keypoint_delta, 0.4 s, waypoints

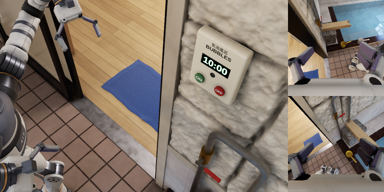R -215 723 296, 65 68 34, 26 22 -94, 120. L -219 722 776, 41 65 -64, -84 -1 -55, 120. Camera 1854, -1 80 60, 100 1 0

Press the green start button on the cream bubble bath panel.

R513498507513505464495486540
